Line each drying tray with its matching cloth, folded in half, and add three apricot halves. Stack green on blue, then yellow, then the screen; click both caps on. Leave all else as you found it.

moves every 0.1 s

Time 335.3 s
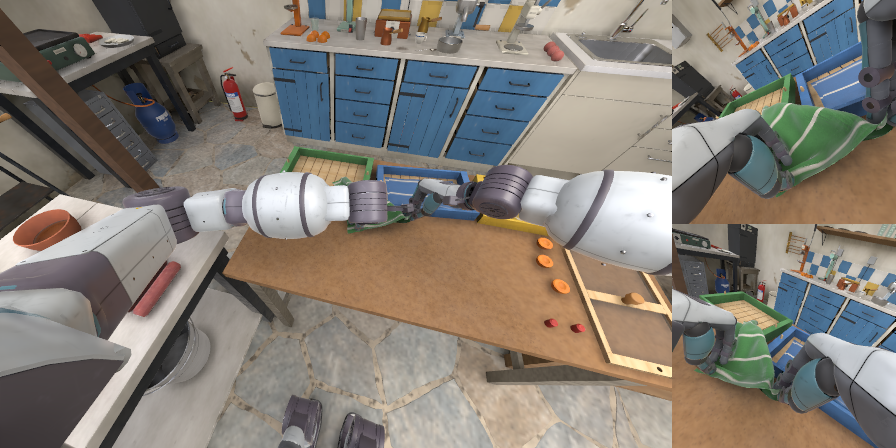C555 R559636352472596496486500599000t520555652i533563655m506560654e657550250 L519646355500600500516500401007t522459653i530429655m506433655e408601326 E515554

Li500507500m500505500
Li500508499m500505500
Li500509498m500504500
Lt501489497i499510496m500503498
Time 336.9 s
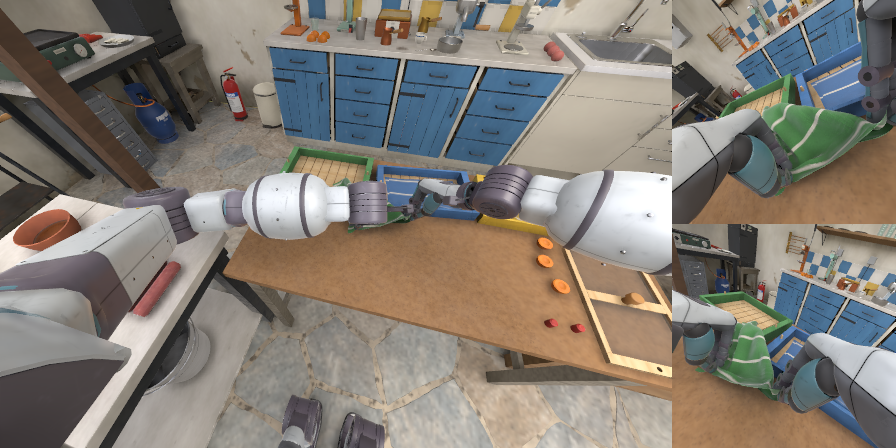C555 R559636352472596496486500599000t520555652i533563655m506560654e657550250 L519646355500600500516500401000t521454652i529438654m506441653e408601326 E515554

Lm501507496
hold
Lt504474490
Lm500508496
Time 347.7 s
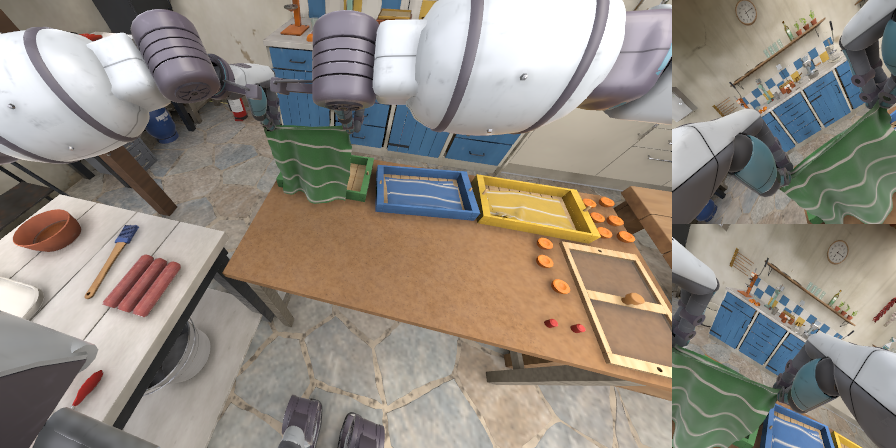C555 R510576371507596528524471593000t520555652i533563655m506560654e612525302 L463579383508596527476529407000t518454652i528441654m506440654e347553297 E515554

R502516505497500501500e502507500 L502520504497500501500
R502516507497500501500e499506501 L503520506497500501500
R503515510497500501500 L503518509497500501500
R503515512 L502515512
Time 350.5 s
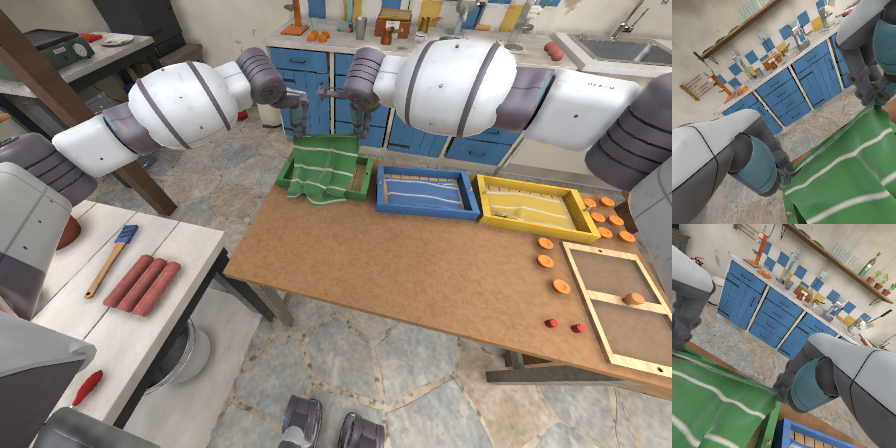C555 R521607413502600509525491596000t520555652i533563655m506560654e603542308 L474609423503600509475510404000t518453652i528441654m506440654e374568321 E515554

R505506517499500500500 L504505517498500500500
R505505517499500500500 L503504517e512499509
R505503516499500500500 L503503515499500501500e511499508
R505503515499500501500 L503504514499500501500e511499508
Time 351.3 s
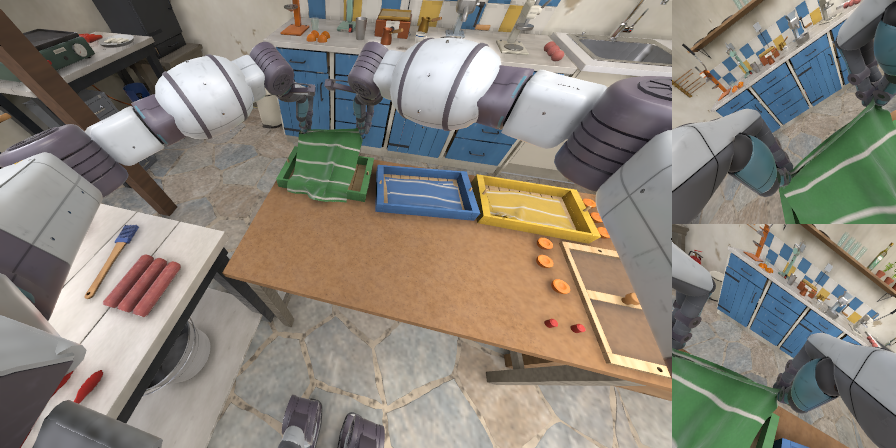C555 R524610425501600504525496597000t520555652i533564655m506560654e596545311 L477612435501600504475504403000t518453652i528441654m506440655e384569328 E515554

R505502515499501501500 L503502514499500501500
R505503514499501501500 L504503514499500500500
R505502515499500500500e490499504 L504502514499500500500
R504503514499500500500 L503502514499500501500
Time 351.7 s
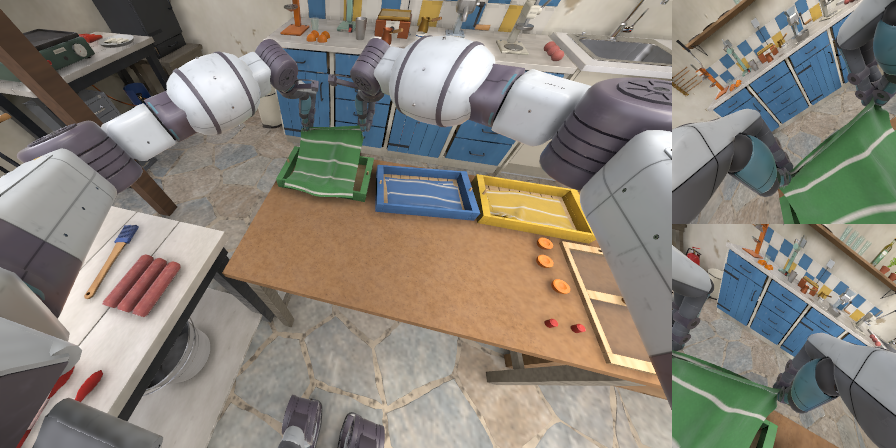C555 R526611431501600502525497597000t520555652i533564655m506560654e592545313 L479613441501600502475503403000t518453652i528441654m506440655e389569332 E515554

R504502515499500500500 L503502515498500501500
R504502514498500501500 L502502514
R504502513 L503502512499500500500
R503502510499500500500 L502502510
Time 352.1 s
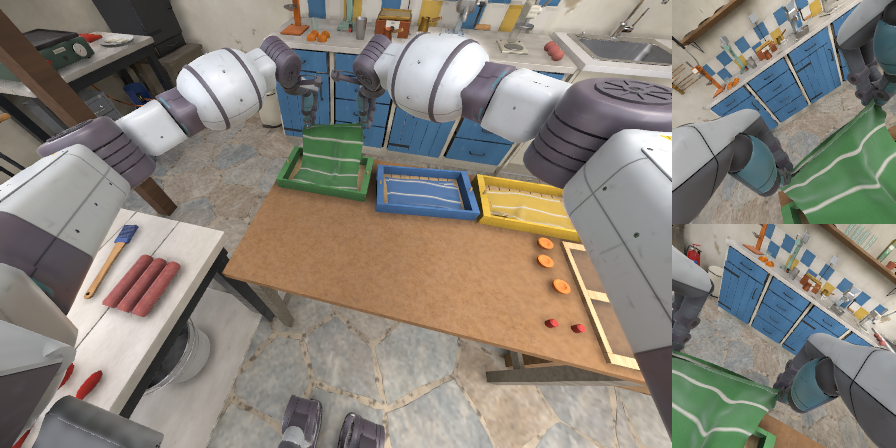C555 R527612436499600500525500597000t520555652i533564655m506560654e587546314 L480614446501600500475500403000t518453652i528441654m506440655e395569334 E515554

R502501507 L501501507e506496504
L500500504500500500500
hold
R501500500 L500501499
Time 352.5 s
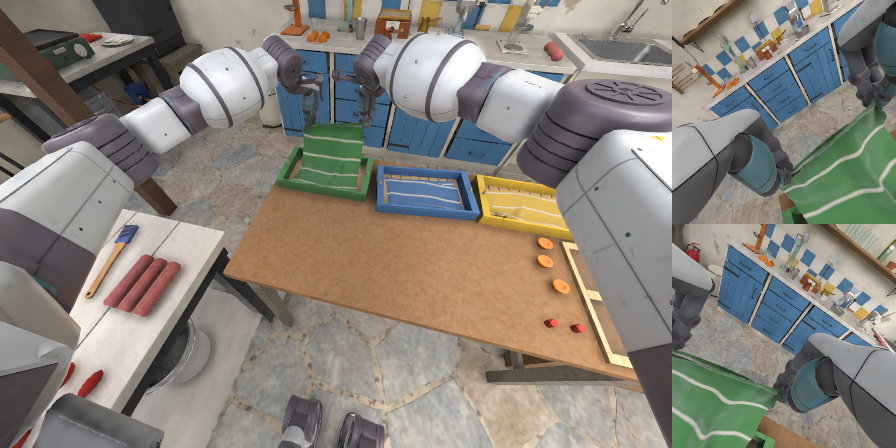C555 R528613437500600500525500597000t520555652i533564655m506560654e585547315 L480614447501600500475500403000t518453652i528441654m506440655e397568336 E515554

hold
hold
hold
R500500499 L499500499
R499500497 L498500497
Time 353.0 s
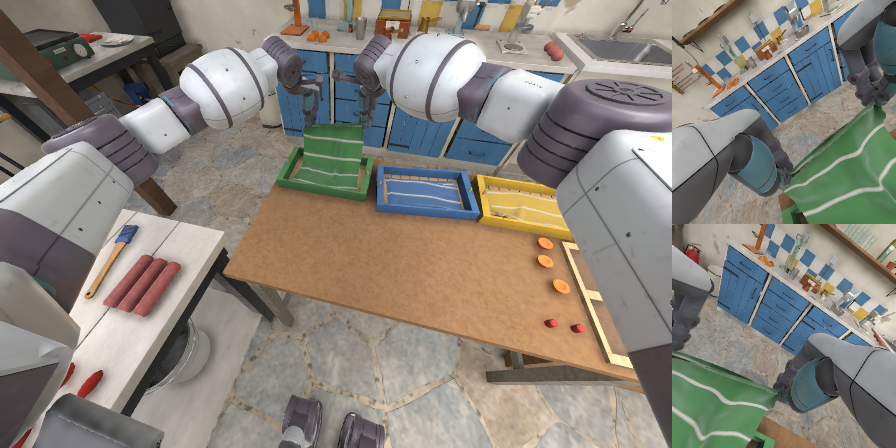C555 R528613437500600500525500597000t520555652i533564655m506560654e585547315 L480614447501600500475500403000t518453652i528441654m506440655e397568335 E515554

R498501492501500500500 L497500493
R497501488 L497501489501500500500
R497501485501500499500 L496501486502500500500
R497501484501500499500 L496501485
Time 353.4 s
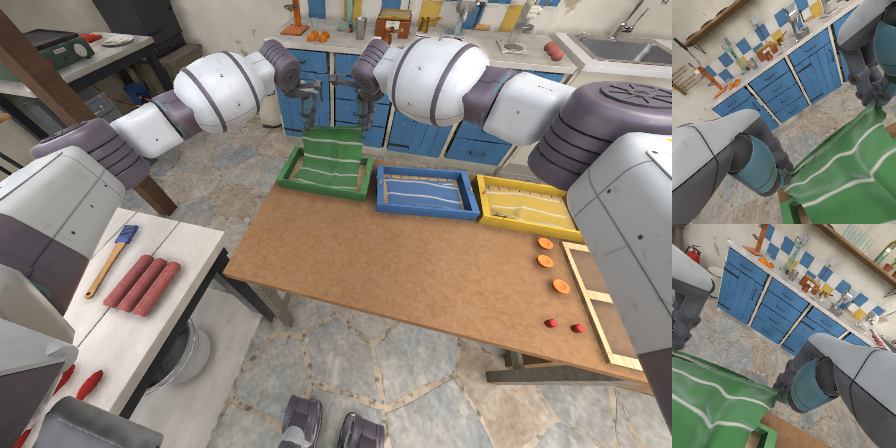C555 R526613433501600502525498597000t520555652i533564655m506560654e589547314 L479615443501600502475502403000t518453652i528441654m506440655e393569333 E515554

R496502484502500499500e512497496 L495501485501500500500
R496503484e512497496 L495502485501500500500
R496502484501500500500e511498496 L495502485502500500500
R496503484501500500500e510500496 L496503484
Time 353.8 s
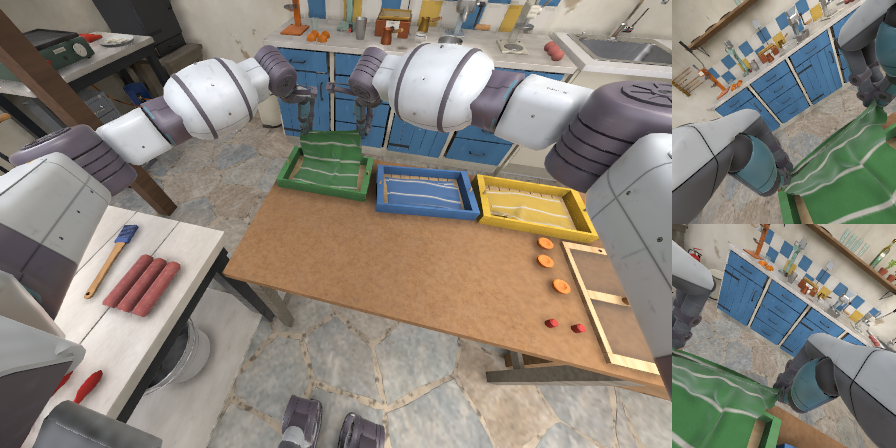C555 R524614426501600504525496597000t520555652i533564655m506560654e594546312 L477615437501600504475504403000t518453652i528441654m506440655e387570330 E515554

R496504485502500500500 L496503485502501500500
R497507485 L496506485
R496509486501500499500 L496508487502500499500
R496508487502500499500 L496509488502500499500
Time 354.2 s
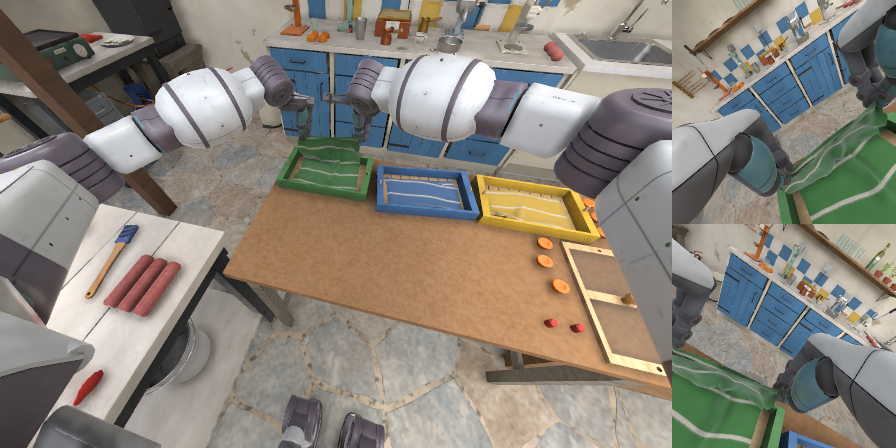C555 R523616421502600507525493597000t520555652i533563655m506560654e597547310 L476618431502600507475507403000t518453652i528441654m506440655e382571326 E515554

R496510486502500499500 L496510487502500499500
R497509486502500500500 L496508487502500500500
R497509486502500500500e506503497 L497508487502500500500
R497510486502500499500e506502497 L498509487502500499500
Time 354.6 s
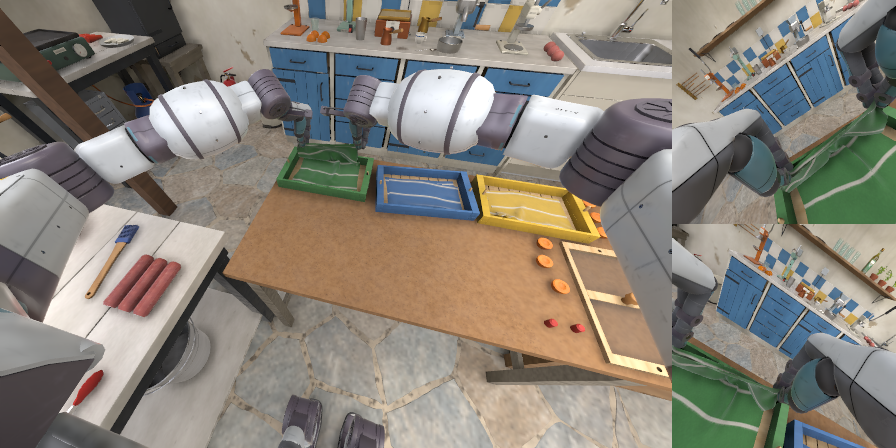C555 R522620416502599511525489596000t520555652i533563655m506560654e600550309 L474621426502599510475510404000t518454652i528441654m506440655e377573323 E515554

R497510487502500499500e504503498 L496509488502500499500
R497511487 L496510487
R497508488502500500500 L497508488502500500500
R497509487 L497509488502500500500
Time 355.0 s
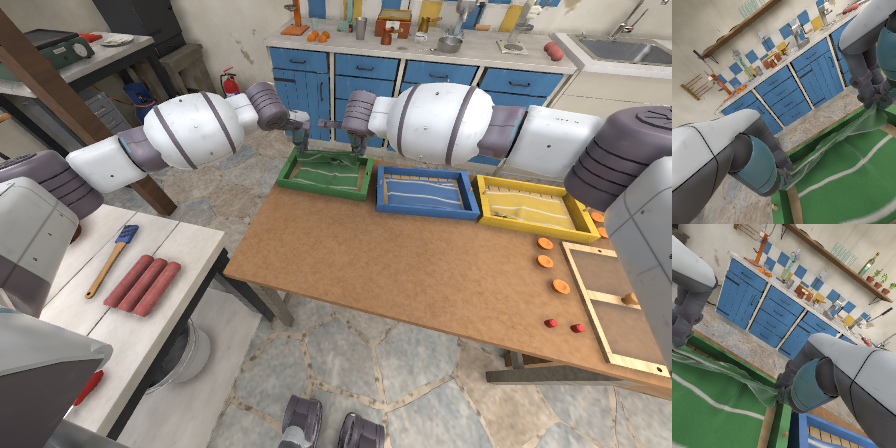C555 R520624411503599513525486596000t520555652i533563655m506560654e603551308 L473625422503599513475513404000t518454652i528441654m506440655e374575319 E515554

R497509488502500499500 L497509489e491500493
R497509489 L497508491501500499500e492499494
R497510489501500499500 L497509491501500499500
R498510490501500500500 L497510491502500500500
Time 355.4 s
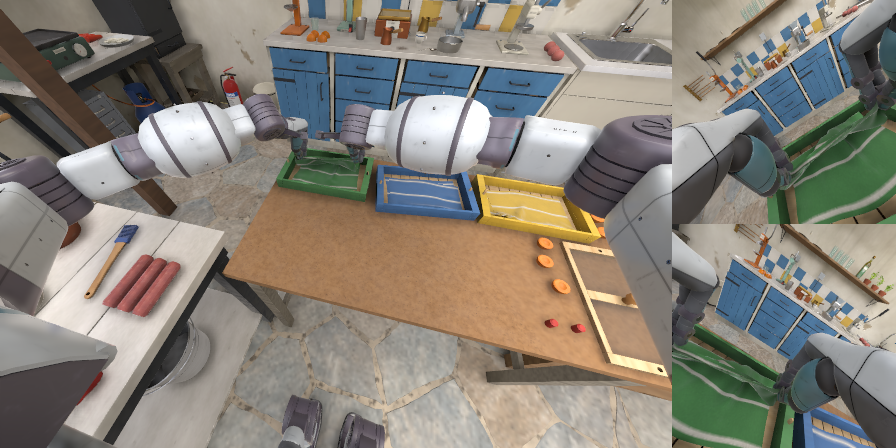C555 R519627406504599515525484596000t520555652i533563655m506560654e604554307 L472628418504599515475515404000t518454652i528441654m506440654e370575316 E515554

R498510490501500500500e502504498 L497509490
R498510490501500500500e502503498 L498509490501501500500
R498509490502500499500e501503499 L498508491501501499500
R498510489 L497510490502500499500
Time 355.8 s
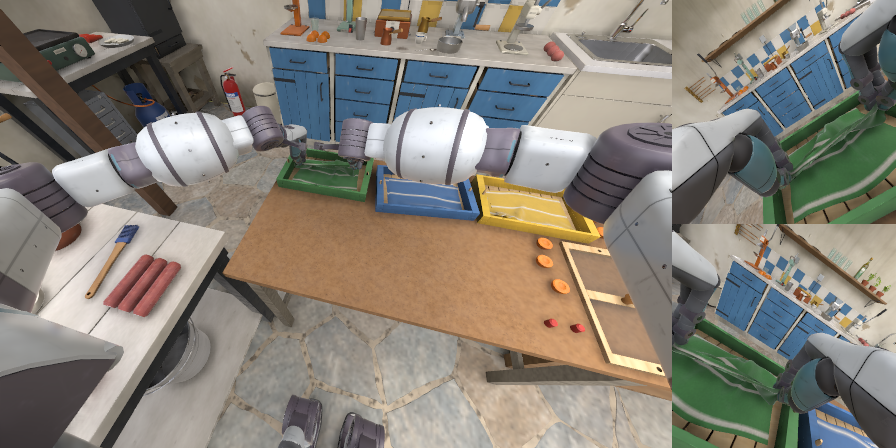C555 R518631402505598518525482595000t520555652i533563655m506560654e605555306 L471632414504598517475517405000t518454652i528441654m506440654e368576313 E515554

R497510490501500499500 L497510490
R498509491501500500500 L497508491502500500500
R497509490501500500500 L498509492
R498508491501500500500 L498507492501500500500
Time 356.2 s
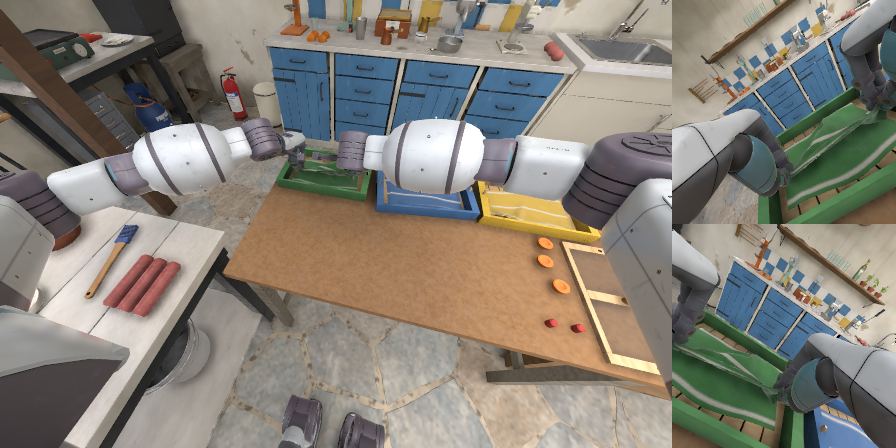C555 R517635398505598519525480595000t520555652i533563655m506560654e605558305 L470635411504598519475520405000t518454652i528441654m506440654e365577310 E515554

R499505494 L499505494
R500503497501500500500 L499503497
hold
L499501500
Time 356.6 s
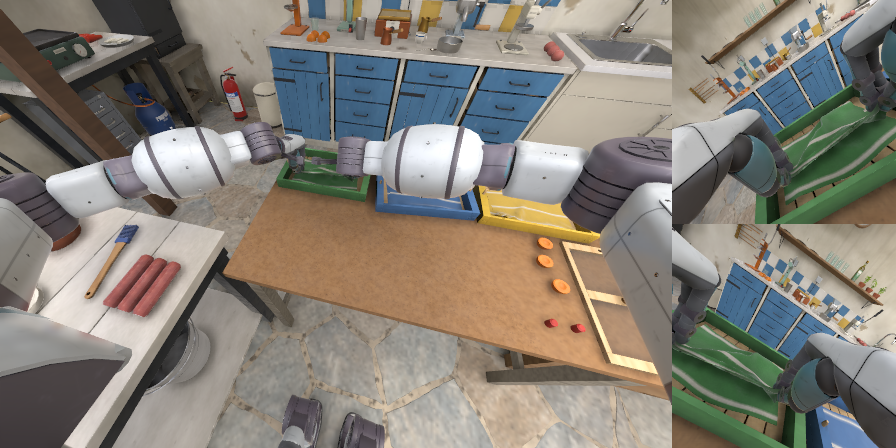C555 R517636397505598520525479595000t520555652i533563655m506560654e606560304 L470636409504598519475520405000t518454652i528441654m506440654e365578309 E515554

R500500500
hold
hold
R500499502 L500498502
R501497504 L501497504
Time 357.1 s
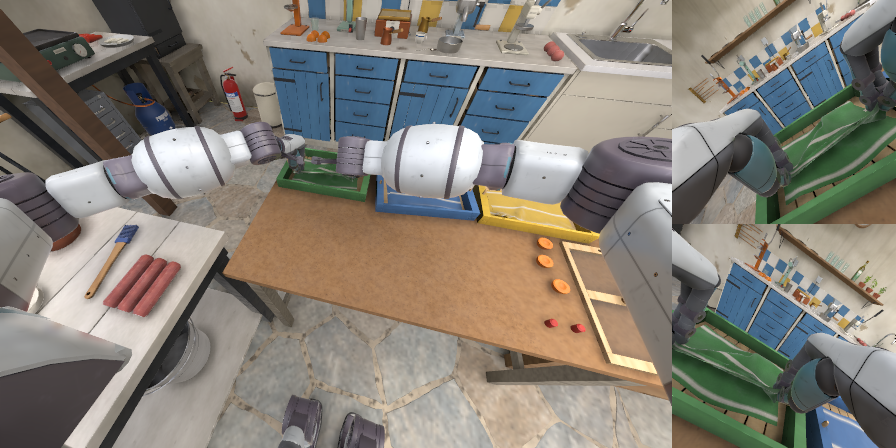C555 R517635398505598520525479595000t520555652i533563655m506560654e606560305 L470636410504598519475520405000t518454652i528441654m506440654e365578309 E515554

R502494508499500500500 L502494508
R503491511498500500500e497490503 L503492511499500500500
R504489514e497489504 L504489513498500500500
R504488515499500500500e497490503 L504489513
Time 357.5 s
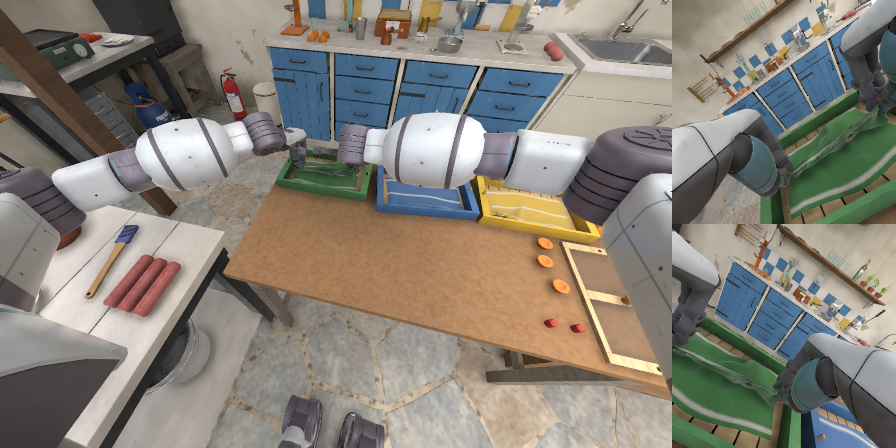C555 R518632402505598518525481595000t520555652i533563655m506560654e605556306 L471632414505598518475518405000t518454652i528441654m506440654e367577312 E515554

R504490513498500500500e497494503 L504490513499500500500
R504488514e497492503 L504488514499500500500
R504490513498500500500 L504489514498500501500
R504489515 L504489514
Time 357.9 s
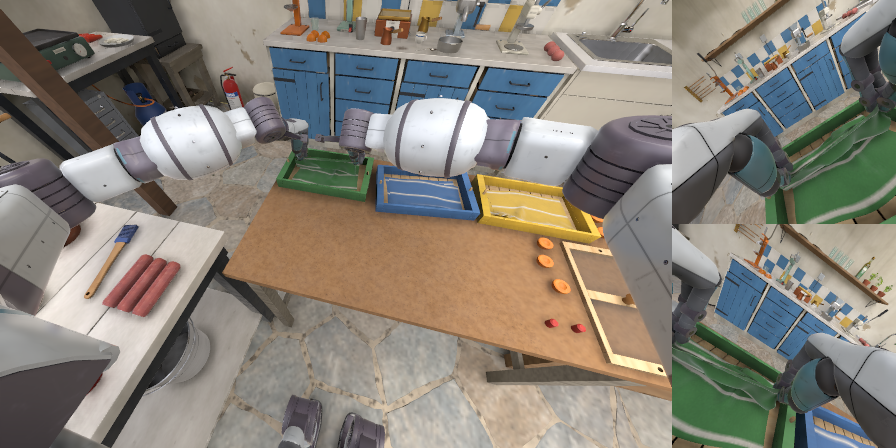C555 R520627407505599515525484596000t520555652i533563655m506560654e603554307 L473628419504599516475516404000t518454652i528441654m506440655e370576316 E515554

R503488515498500501500 L503489514499500500500
R503490514 L503490513499500500500e508494509
R503489513499500501500 L503490513499500500500
R504490513499500500500 L504490513499500501500
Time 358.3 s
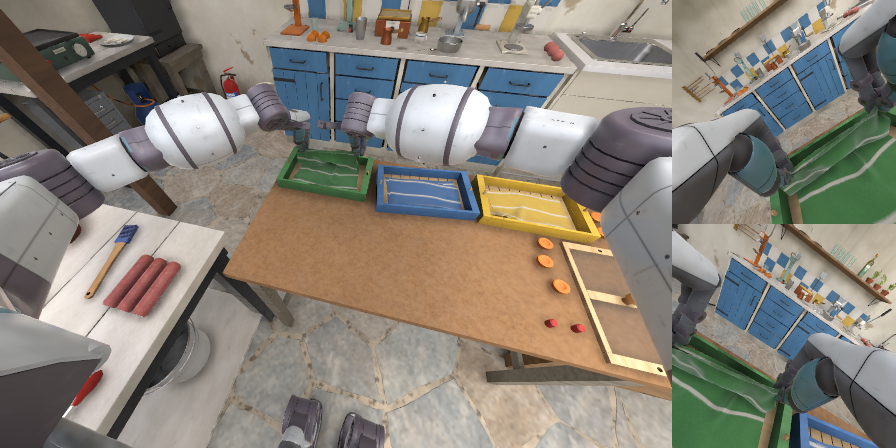C555 R521623413504599513525486596000t520555652i533563655m506560654e602552308 L474624424504599514475515404000t518454652i528441654m506440655e374574319 E515554

R504491513499500500500 L503493513
R504492514499500500500 L504492513499500500500
R504492514e495493503 L503493513499500500500
R503492513499500500500 L503493513499500500500
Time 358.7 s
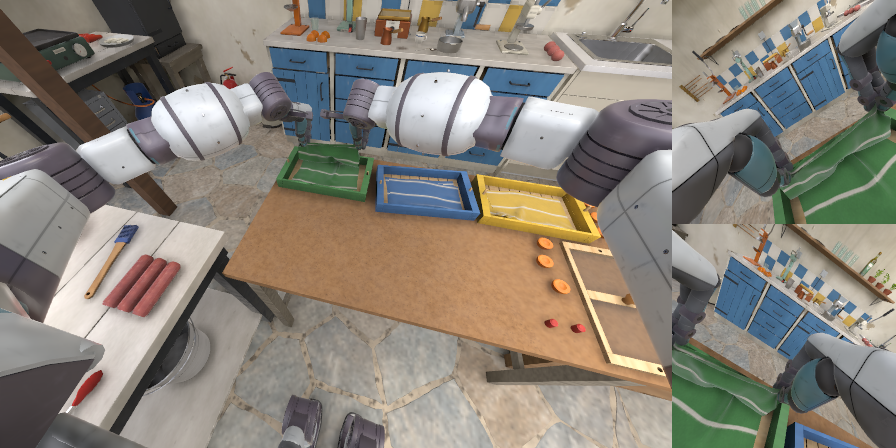C555 R522620418504599512525488596000t520555652i533563655m506560654e600550309 L476621430503599512475513404000t518454652i528441654m506440655e378574322 E515554

R503491513499500500500 L503493513499500501500
R503492512499500501500 L503493513
R504492513499500501500 L503493514499500500500
R504493512 L503493513499500500500
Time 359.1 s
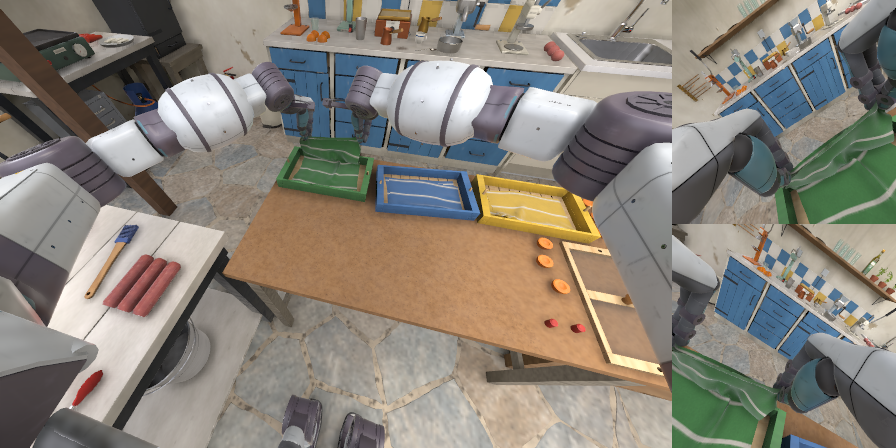C555 R523617423503599510525490596000t520555652i533563655m506560654e597548310 L477618435503599511475511404000t518454652i528441654m506440655e382573326 E515554

R503492513499500500500 L504493513499500501500
R503492512499500500500 L503493512499500501500
R502494509 L502495509
R502497506 L501497506
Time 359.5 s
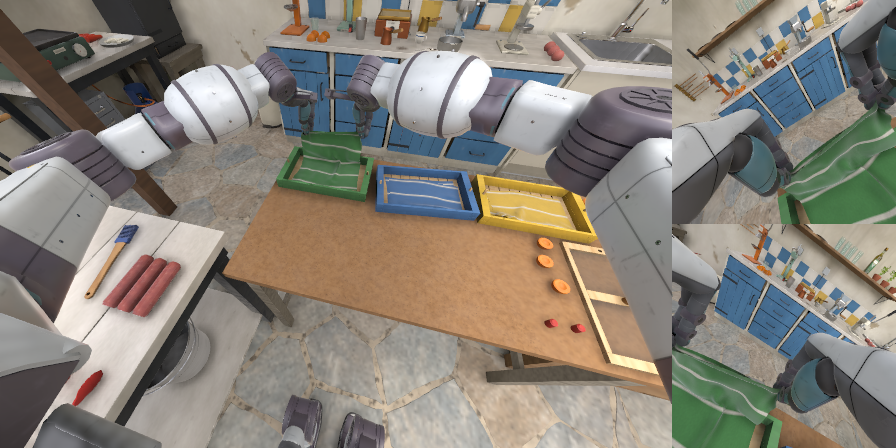C555 R524615427503600508525491596000t520555652i533563655m506560654e595547312 L478616439502600509475509404000t518454652i528441654m506440655e386572329 E515554

R501498503e498496501 L501498503500500500500
L500499501
hold
hold
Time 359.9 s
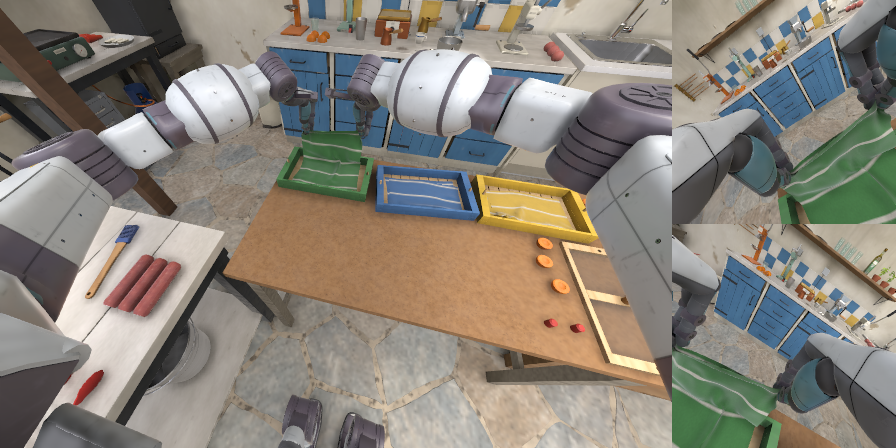C555 R525615428503600509525491596000t520555652i533563655m506560654e594547312 L478616440502600509475509404000t518454652i528441654m506440655e387572329 E515554

hold
hold
R500501499 L499501499
R499503497 L499503497
R499506494 L498507494
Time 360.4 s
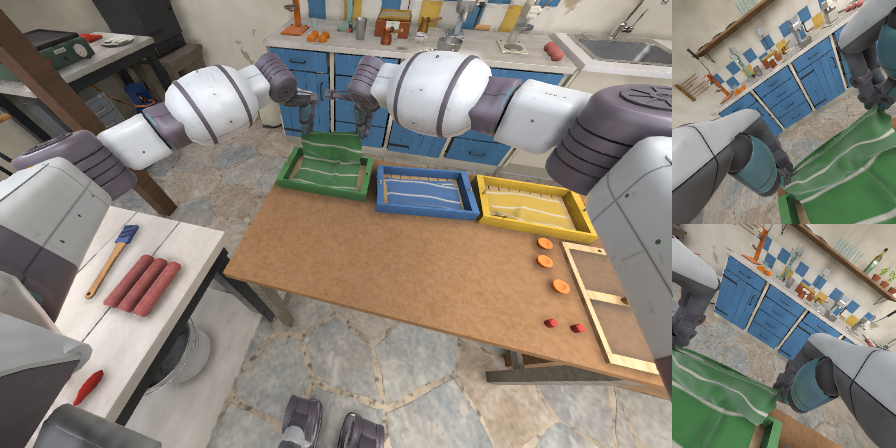C555 R524615427503600509525491596000t520555652i533563655m506560654e595547312 L478617439502600509475510404000t518454652i528441654m506440655e386572329 E515554

R498508491 L498510492
R498509489 L498512490499500500500e493501496
R497510489 L498512490
R498510489 L497512490
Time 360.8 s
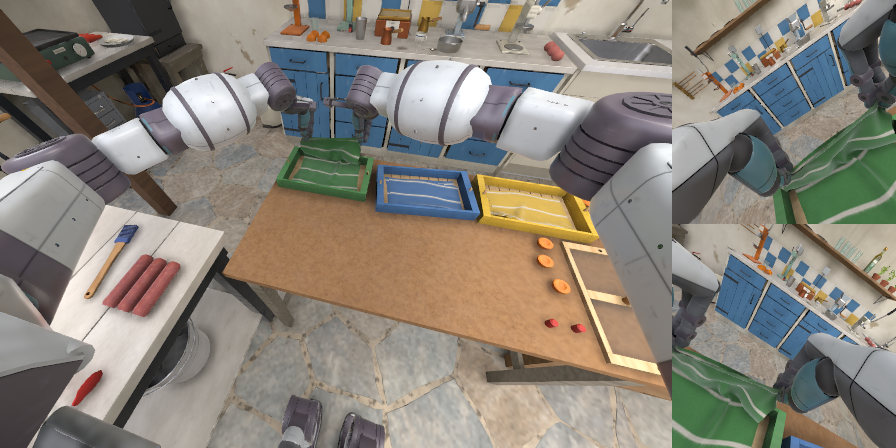C555 R523619423503600509525491596000t520555652i533563655m506560654e597549311 L477621435502600509475509404000t518454652i528441654m506440655e384572327 E515554

R497510489499500500500 L497512490
R498510489e503502498 L497512490
R497511489e503502498 L497512490
R498510490e503502498 L498512490
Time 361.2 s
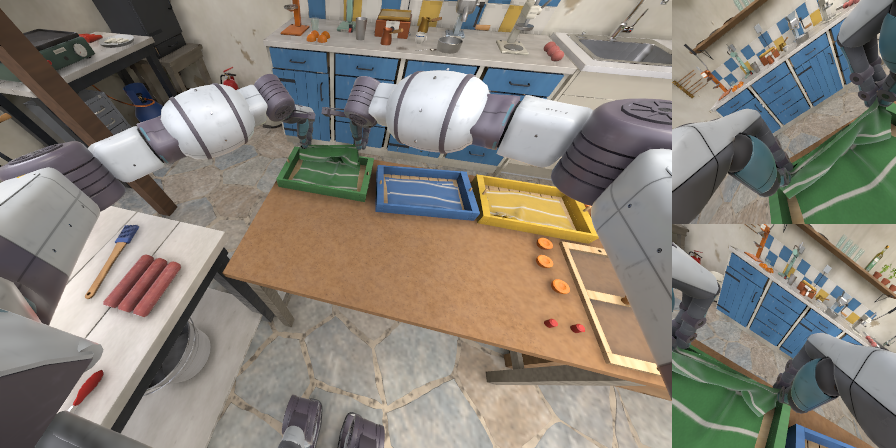C555 R522623419503600508525491596000t520555652i533563655m506560654e598550310 L476626431502600509475509404000t518454652i528441654m506440655e381574325 E515554

R498511489 L497512490499500500500
R498509490499501501500 L497510490
R498509490 L497510489
R497510489 L497510489
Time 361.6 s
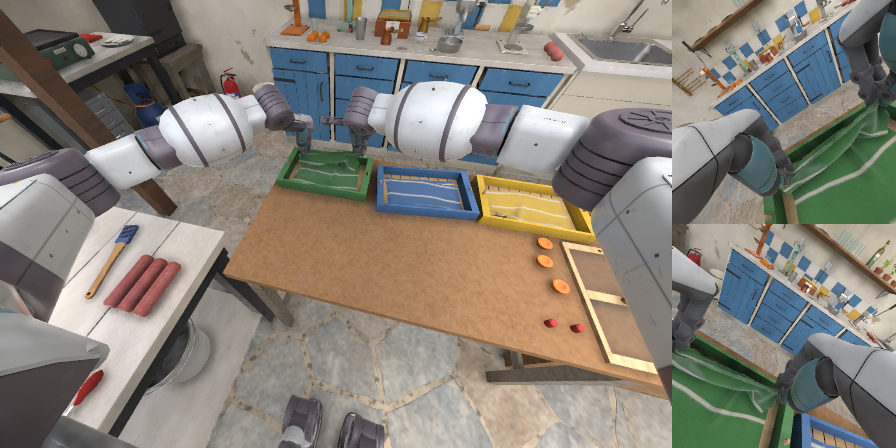C555 R521627415502600508526492596000t520555652i533563655m506560654e599552309 L475630427502600508475508404000t518454652i528441654m506440655e379576322 E515554

R497509489 L497509490
R497510489 L497510489499500501500
R497509490499500500500 L497510489
R497510490e502502499 L497510489
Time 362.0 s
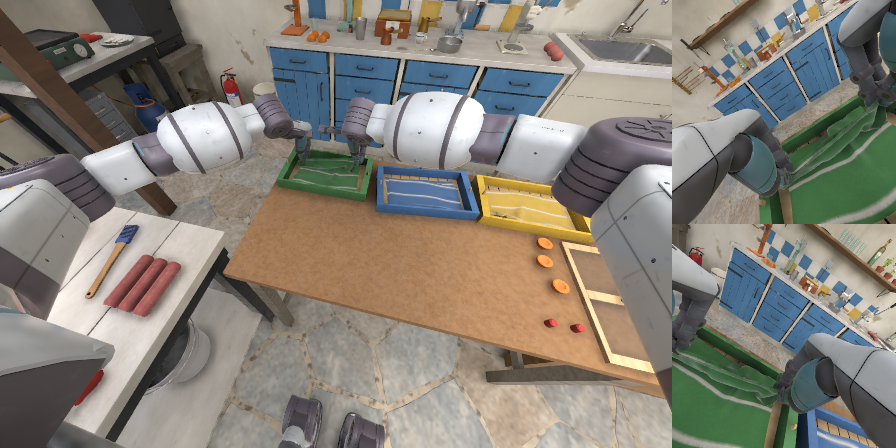C555 R520631410502600507526493596000t520555652i533563655m506560654e601555308 L474634423502600507475508403000t518454652i528441654m506440655e376577320 E515554

R498509490 L497510490499500500500
R498508489 L498509490
R498507490499500500500 L498507491
R498507491 L498506491
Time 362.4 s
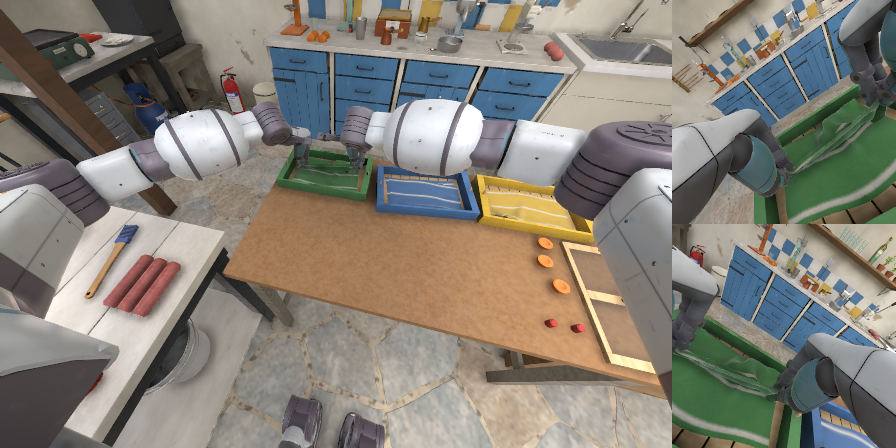C555 R519634406502600506526493596000t520555652i533563655m506560654e602556307 L473637418502600507475507403000t518454652i528441654m506440655e374578318 E515554

R498507491 L498505492499500500500
R497506490 L497505492
R498506491499500500500 L497505492
R498505491 L497506492e495497497
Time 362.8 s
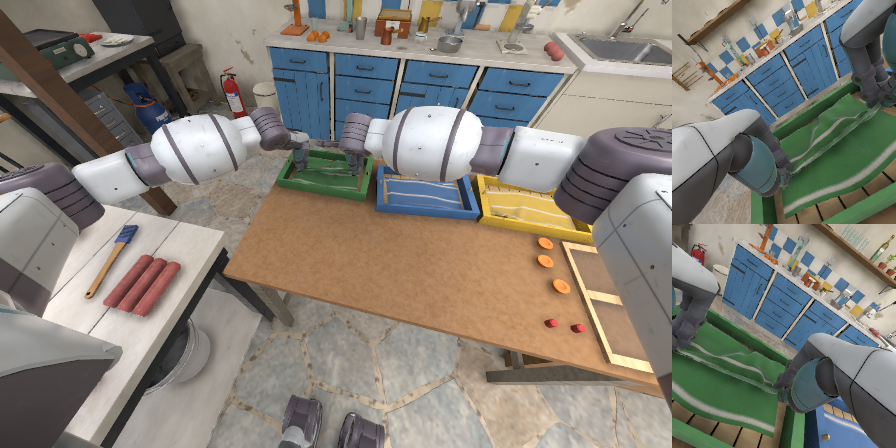C555 R518636403502600506526494596000t520555652i533564655m506560654e603557307 L472639415502600506475506403000t518454652i528441654m506440655e372578316 E515554

R498506491 L498505492
R497506491e502500499 L498505492499500501500
R498506492499500500500 L499505492
R498503494 L499504494499500500500
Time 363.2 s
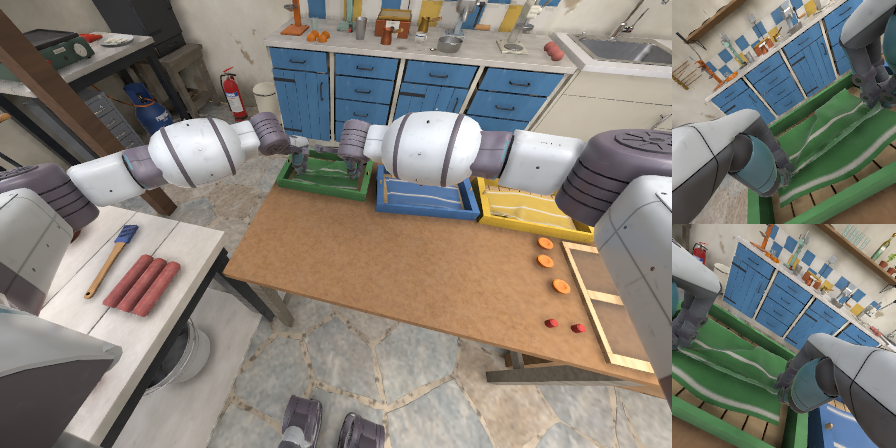C555 R517638399502600505526495596000t520555652i533564655m506560654e603558306 L471641412501600505475505403000t518454652i528441654m506440655e371578315 E515554

R499502496 L499503496
R499501498
hold
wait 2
R500501499499500501500 L499500500499500500500
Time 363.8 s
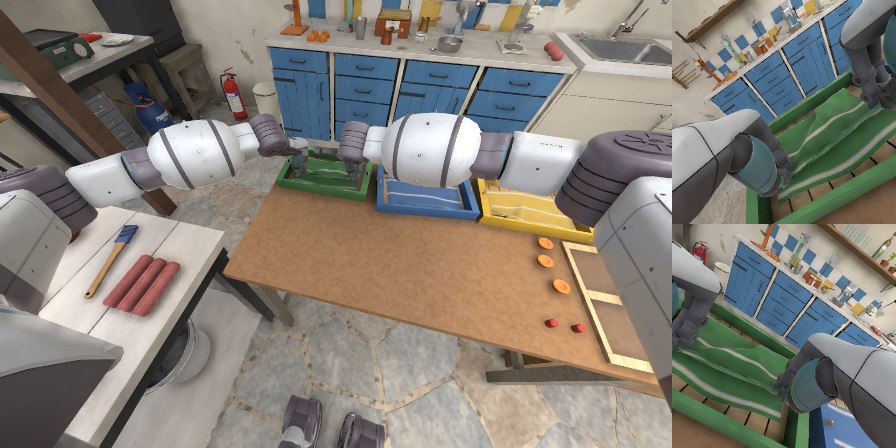C555 R517639398502600505526495597000t520555652i533564655m506560654e603558306 L471642411501600505475505403000t518454652i528441654m506440655e370578315 E515554

R500502499 L499500499
R500504498498500501500 L499500497498500501500
R500505498497499501500 L499501496497500501500
R500504498497499501500 L499501497497501501500
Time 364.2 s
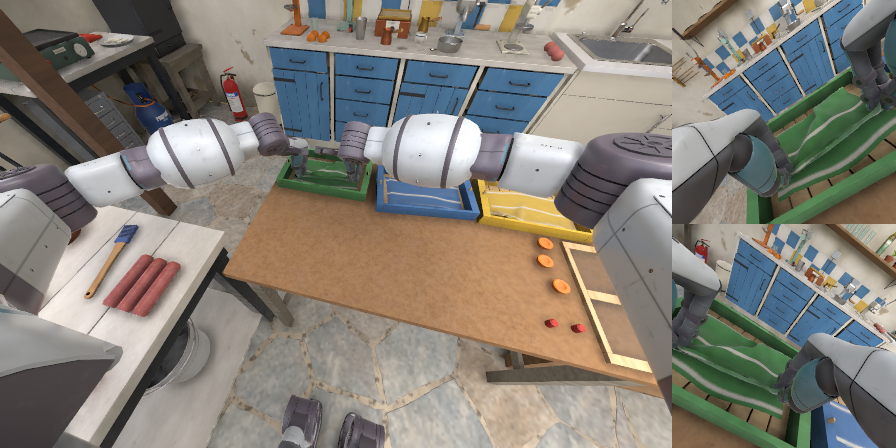C555 R517640397500600502525498597000t520555652i533564655m506560654e603559306 L470642410501600502475502403000t518453652i528441654m506440655e370578315 E515554

R500503499497500500500 L499501498497501501500
R500502499
hold
L500501500
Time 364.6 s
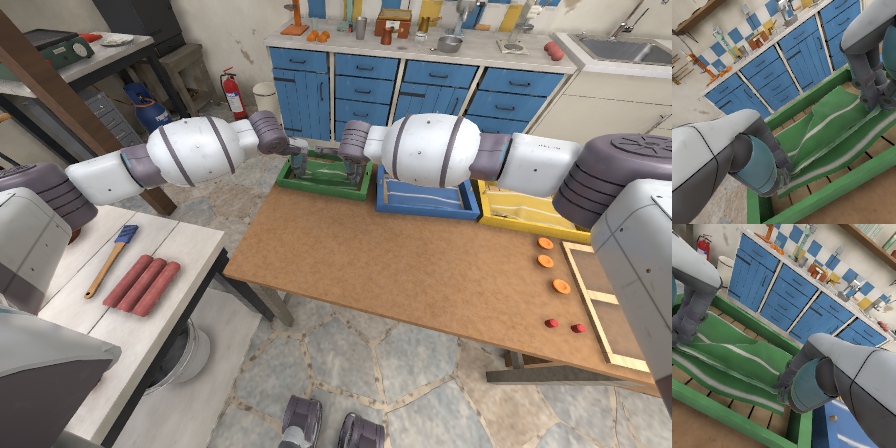C555 R517641397500600500525500597000t520555652i533564655m506560654e603559306 L470642410500600500474500403000t518453652i528441654m506440655e371577315 E515554

hold
hold
Rt504521491i496481492m501494496 Lt506476491i500515493m501507495
Rt502506496i497493496m500506500 Lt505489496i501501499m500497498
Rt501488500i497508499m500511500 Lt503504500i499485501m500484501
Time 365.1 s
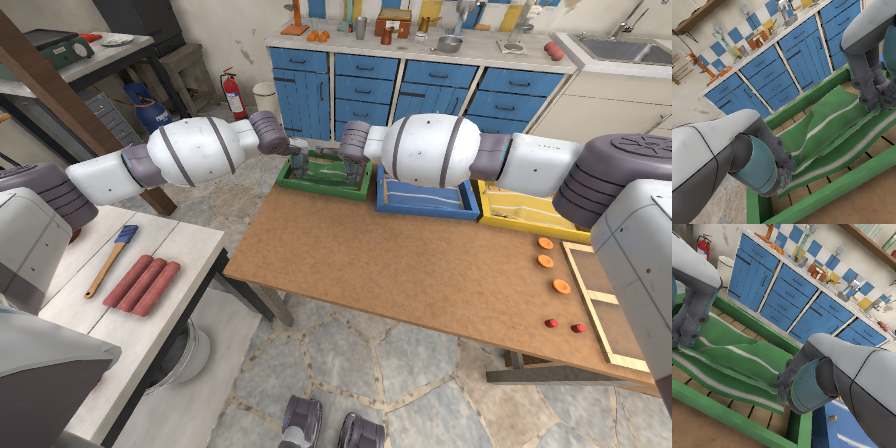C555 R517641397500600500525500597000t520555651i533564655m506563654e603559306 L470642410500600500474500403000t519452652i533440654m506436654e371577315 E515554

Rt501483502i497516501m500516501 Lt502510501i497479502m500484501
Rt502480503i498519501m500514501 Lt503513502i498481501m500486501
Rt500489501i498510499m500510500 Lt501508501i499490500m500494500
Rt500496500i499502499m500504500 Lt500502500i499498499
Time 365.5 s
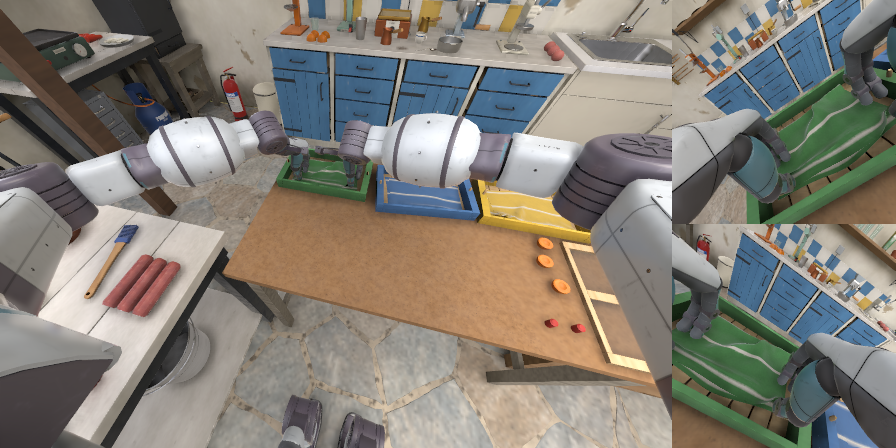C555 R517641397500600500525500597024t521536653i530581655m506579654e603559306 L470642410500600500474500403023t522464653i530420655m506420655e371577315 E515554

Rt500501500i500498499
Rt500501500 Li500501500
Ri500499500
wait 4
R500499500 L500499500
R500497500 L500497500
